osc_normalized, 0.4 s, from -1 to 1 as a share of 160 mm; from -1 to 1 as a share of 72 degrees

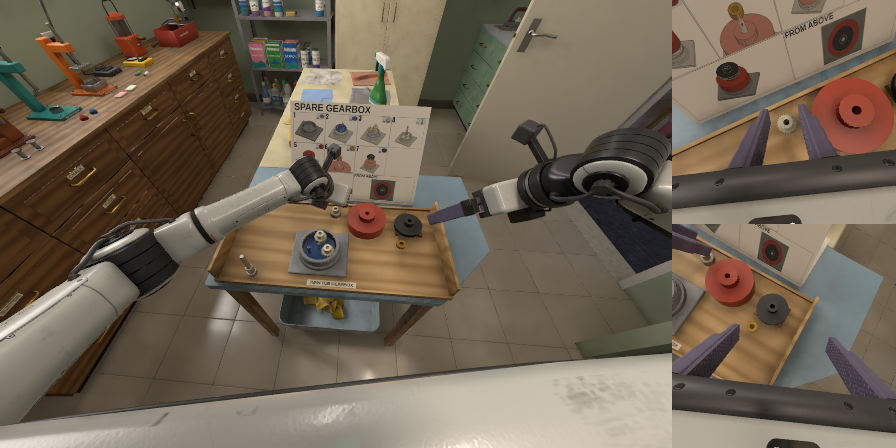R 450 -317 188, 49 11 -87, 20 -98 0, 128. L 620 -50 72, 51 -25 -82, -46 -89 -1, 42. Base. Head -5 52. Camera 145 -7 573, 61 -6 -79, -9 -100 0

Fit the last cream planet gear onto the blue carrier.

[0.000, 0.000, 0.000, 0.000, 0.000, 0.000, -1.00, 0.000, -0.002, -0.112, -0.007, -0.006, 0.000, 0.35, 0.000, 0.000, 0.000, 0.000, 0.000]
